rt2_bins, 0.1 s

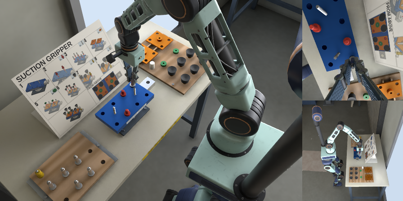R 469 -93 932, 0 0 -100, 99 -14 0, 12. Base. Camera 43 483 1794, 29 -50 -82, -86 -51 0

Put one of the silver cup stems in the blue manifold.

0 128 128 128 128 128 128 203 128 128 128
